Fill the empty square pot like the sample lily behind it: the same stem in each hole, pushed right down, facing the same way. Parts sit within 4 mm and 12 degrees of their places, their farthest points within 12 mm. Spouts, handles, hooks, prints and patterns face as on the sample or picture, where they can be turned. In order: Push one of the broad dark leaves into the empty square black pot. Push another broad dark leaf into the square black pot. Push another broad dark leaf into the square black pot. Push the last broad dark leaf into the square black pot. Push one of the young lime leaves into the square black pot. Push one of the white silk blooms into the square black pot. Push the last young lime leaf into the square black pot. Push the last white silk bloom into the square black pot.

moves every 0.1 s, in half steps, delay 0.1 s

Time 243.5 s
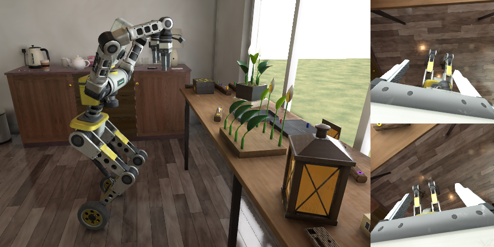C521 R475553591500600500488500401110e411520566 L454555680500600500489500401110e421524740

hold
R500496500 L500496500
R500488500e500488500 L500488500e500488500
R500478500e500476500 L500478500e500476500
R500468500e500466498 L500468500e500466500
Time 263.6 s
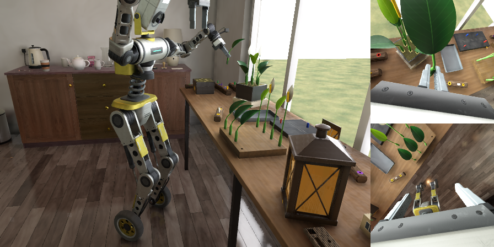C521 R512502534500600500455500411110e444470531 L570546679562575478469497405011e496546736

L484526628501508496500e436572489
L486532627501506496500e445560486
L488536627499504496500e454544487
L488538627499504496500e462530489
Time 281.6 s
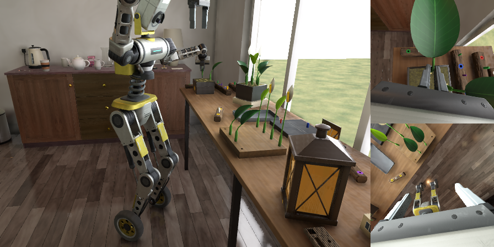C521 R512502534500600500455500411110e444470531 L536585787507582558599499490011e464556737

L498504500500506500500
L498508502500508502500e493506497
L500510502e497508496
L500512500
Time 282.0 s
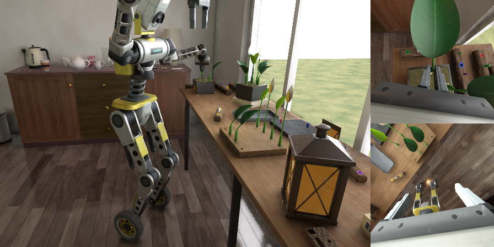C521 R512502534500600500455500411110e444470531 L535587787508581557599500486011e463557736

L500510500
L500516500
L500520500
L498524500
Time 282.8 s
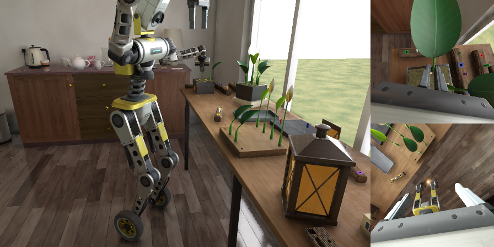C521 R512503533500600500455500411110e444469531 L536588786509580559599499486011e463558736

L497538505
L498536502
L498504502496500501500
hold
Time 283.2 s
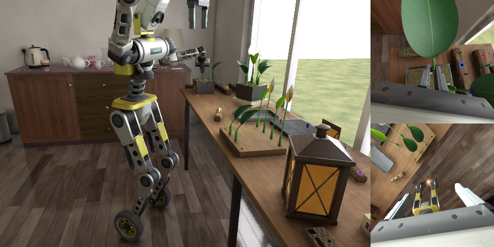C521 R512503533500600500455500411110e444469531 L536589786509580560599500486012e463558736

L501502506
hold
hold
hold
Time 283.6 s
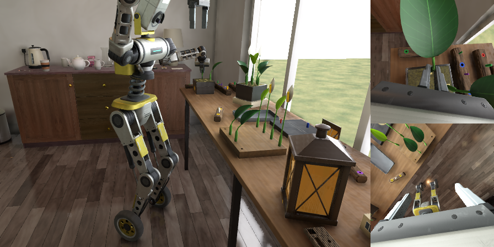C521 R512502534500600500455500411110e444470531 L536589787509581558599499486011e463558736

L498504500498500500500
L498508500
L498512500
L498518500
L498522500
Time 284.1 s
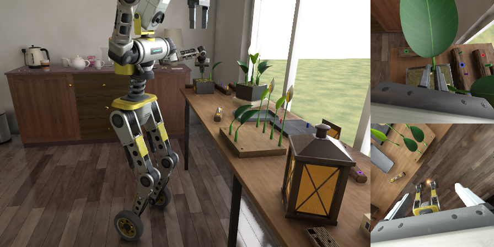C521 R512502533500600500455500411110e444469531 L536589787509581558599499486011e462558736

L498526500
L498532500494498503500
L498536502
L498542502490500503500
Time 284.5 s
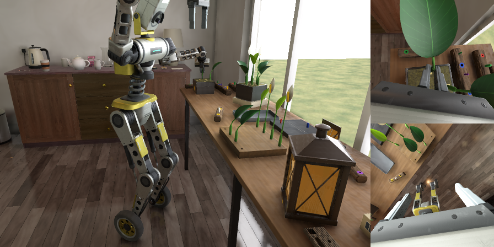C521 R512502533500600500455500411110e444469531 L536589786509579560599499486011e462558736

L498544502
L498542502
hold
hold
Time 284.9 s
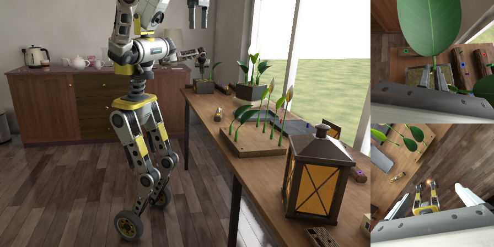C521 R512503533500600500455500411110e444469531 L536591786509580559599499486012e462558736

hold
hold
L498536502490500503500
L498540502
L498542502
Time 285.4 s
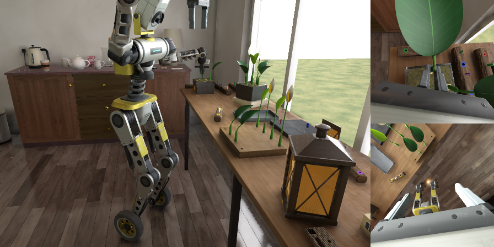C521 R512503533500600500455500411110e444469531 L536592786509581558599499486012e462558736

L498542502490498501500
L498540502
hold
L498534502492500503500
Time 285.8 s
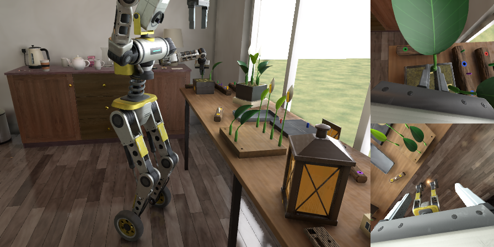C521 R512503533500600500455500411110e444469531 L536593786509581558599499486012e463559735

hold
L498530502
L498516502496500503500
L498504502500500502515
R503500504 L498500502
L498498502
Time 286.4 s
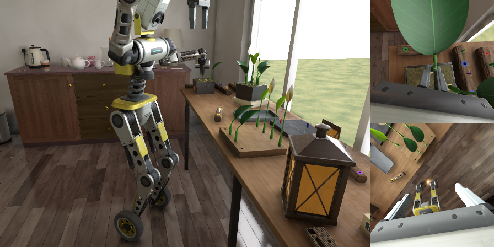C521 R512502534500600500455500411110e444470531 L536593786508581558599500486019e462558736

hold
hold
hold
hold
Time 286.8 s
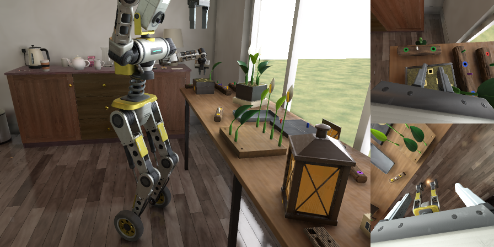C521 R512502534500600500455500411110e444470531 L536593787508581558599500486026e462558736

hold
hold
hold
hold
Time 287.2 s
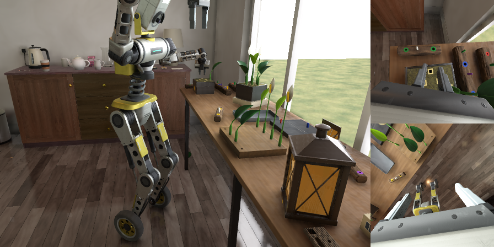C521 R512502534500600500455500411110e444469531 L536593787508581558599500486026e462558736

hold
hold
hold
hold
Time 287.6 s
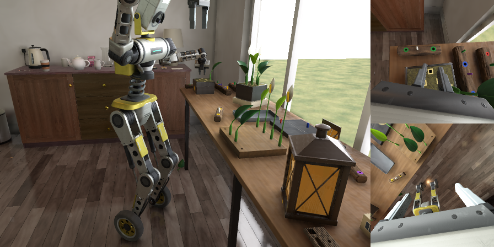C521 R512502534500600500455500411110e444469531 L536593787508581558599500486026e462558736

hold
hold
hold
hold
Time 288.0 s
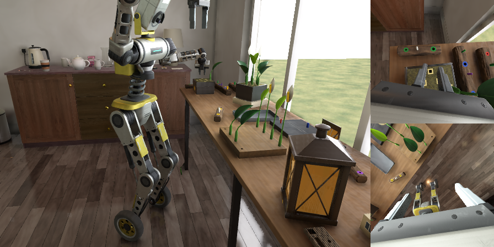C521 R512502534500600500455500411110e444470531 L536593787508581558599500486026e462558736

hold
hold
hold
hold
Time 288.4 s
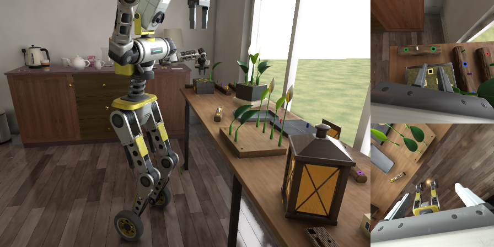C521 R512502534500600500455500411110e444470531 L536593787508581558599500486026e462558736

hold
L499496510496500501500
L495488523490502501500
L481478539482508505500e511490504
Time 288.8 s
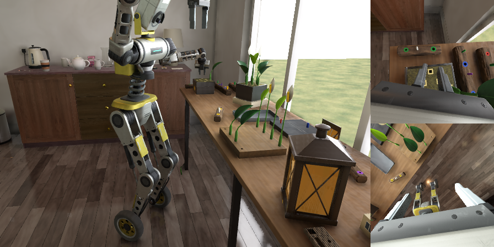C521 R512502534500600500455500411110e444470531 L536593787508582557599500486026e463558736

L463468554477512507500e509484507
L444464561475518506500
L426464559475524506500
L411466555477526507500
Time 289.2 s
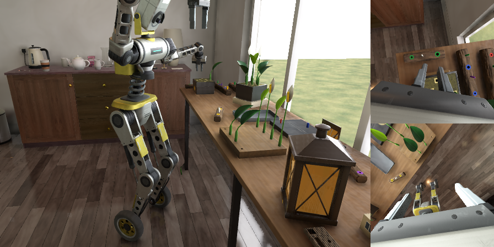C521 R512503534500600500455500411110e444470531 L528587798509590542597501477026e464554737

L404468550479528507500
L399470545481528507500
L397472539483528507500
L397476529489528506500
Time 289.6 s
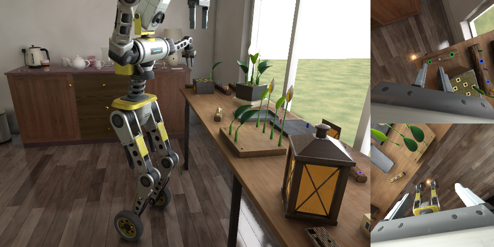C521 R512502534500600500455500411110e444470531 L508580809511596524591500458026e461546739

L402478518493524505500
L418486506497518505500
L441492494500512502500
L467496493502508500500
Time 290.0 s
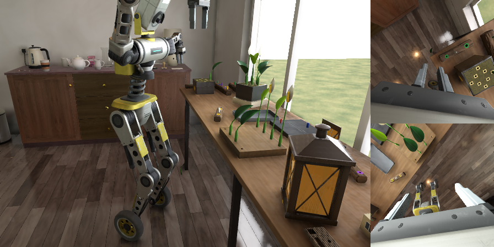C521 R512502534500600500455500411110e444470531 L488575813512598515582499443026e457539739

L483500494502504500500
L493502497
hold
hold
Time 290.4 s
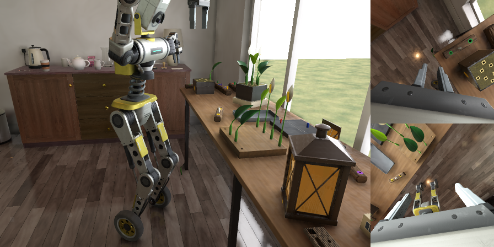C521 R512502534500600500455500411110e444470531 L483575812513598516580500440026e452541738

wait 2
B500500504
B500500516
B500500534
R502500502 L496500501 B500500550
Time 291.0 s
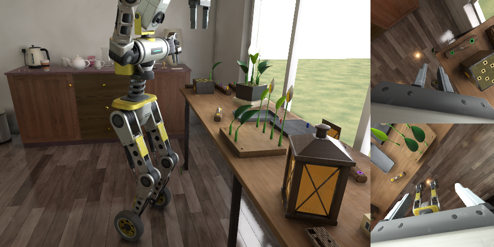C521 R514503535500600500457500410110e445470531 L479575813512598517581500441026e450541738

B500500560
R500500502 L496500501 B500500566
B500500566
L498500500502498500500 B500500561
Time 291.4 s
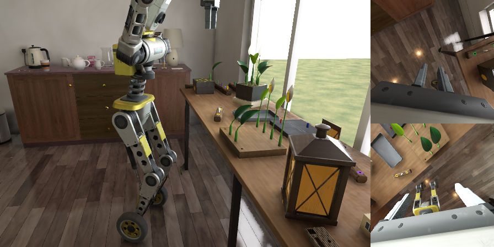C521 R528503550500600500473500404110e461470534 L446575817509598518590500456026e430540739

L502500500 B500500551
L502500500500500500500 B500500537
L504500499 B500500519
R500500498
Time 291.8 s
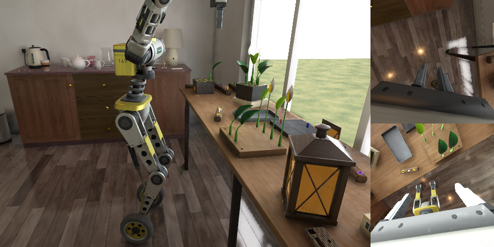C521 R538502565500600500488500401110e474470539 L415575816506598520596500471026e411541736

L504500499
R500500498
hold
hold
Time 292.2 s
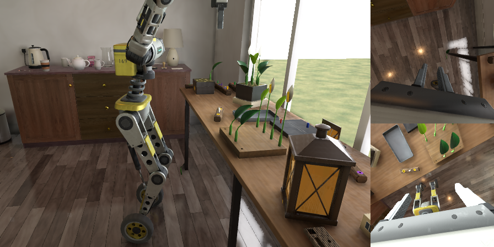C521 R538502565500600500489500401110e475470539 L415575816506598520596500472026e411541736

L513500504498504500500
L532500510498508500500
L565500513498516500500
L591502511498524500500
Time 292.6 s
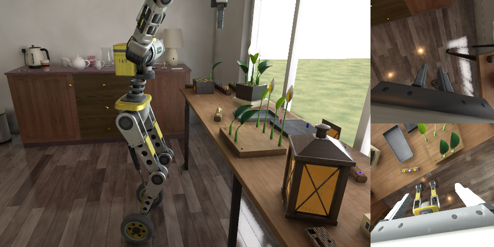C521 R538502565500600500489500401110e475470539 L418575817507598519595500469026e412540737

L611500500500530498500
L621500484502534498500
L621500468504534497500
L617500455504534497500
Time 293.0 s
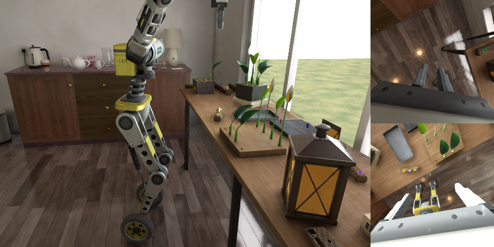C521 R538502566500600500489500401110e475470539 L440575817511598517587499450026e418543740

L611498441502534498500
L605496432500534498500
L600494423500534498500
L595492415500532498500e494492499
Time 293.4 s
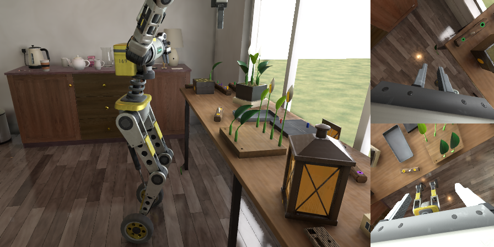C521 R538502565500600500489500401110e475470539 L464574805516598516571500430026e419548740

L588492410498532500500e492478501
L583492405498532500500e499478504
L581492401498532500500e505486505
L576492398498530500500e516492510
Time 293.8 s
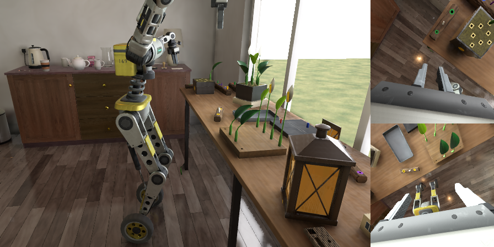C521 R538502565500600500489500401110e475470539 L484573786519598512552500415026e419545740

L572490397498530500500e522496513
L570490395498530500500e529494516
L567490391498530500500e539494519
L565490390500530500500
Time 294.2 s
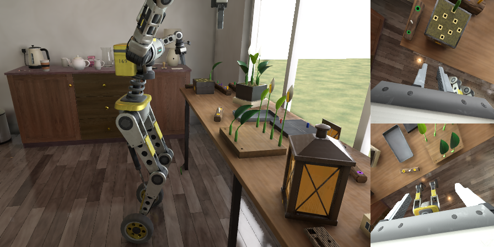C521 R538503565500600500489500401110e475470539 L499571764520598507532500405026e423544743

L563490392500530500500
L563490390498530502500
L563490390498530502500
L561490388498530500500
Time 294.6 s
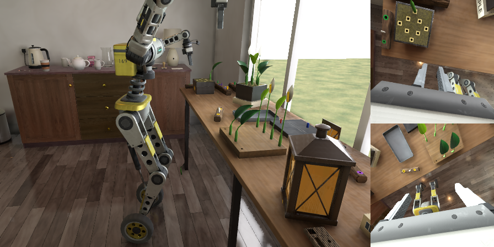C521 R538502565500600500489500401110e475470539 L513569740520598502510500400026e435540748

L559488388500530500500
L559488388500530502500
L559488388498528502500
L557490389498528500500
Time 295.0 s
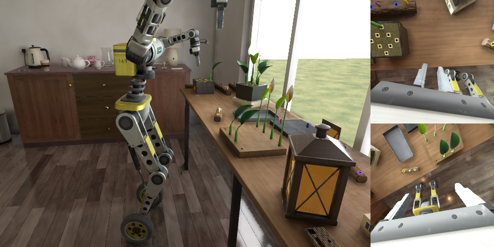C521 R538502565500600500489500401110e475470539 L526566716519598498487501401026e455533751

L557490389500530500500
L556488387500530500500e612464467
L555488389500530500500
L552488397500528500500
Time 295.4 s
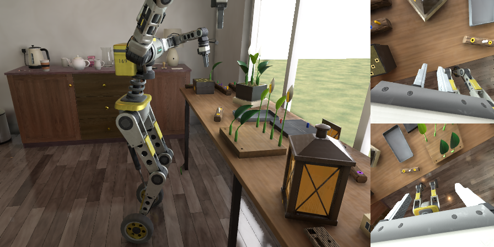C521 R538502566500600500489500401110e475470539 L538564692517598494466500406026e480526746

L540492415500522500500
L531494437498516500500
L519496463498510500500
L509496480500506500500
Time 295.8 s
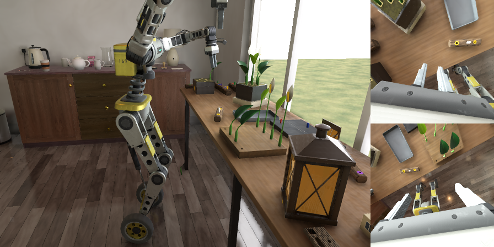C521 R538503565500600500489500401110e475470539 L547562673515599492451500413026e498521736

hold
L502500498
hold
hold
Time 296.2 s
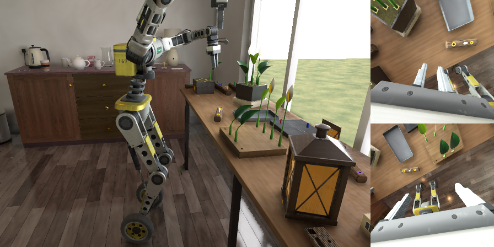C521 R538502565500600500489500401110e475470539 L548562670515599491449500414026e500521734

hold
B500500495
B500500487
B501500478
R500500498 B501500470
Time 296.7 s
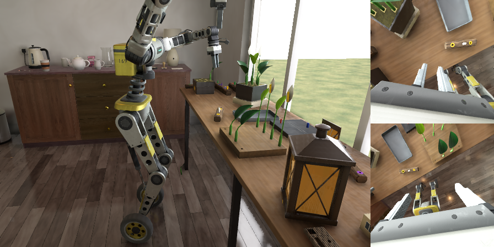C521 R537502563500600500486500401110e473470538 L549562668515599491447500415026e502521733

R500500498 B501500462
B501500454
L500498498 B502500446
R500500498 B502500439
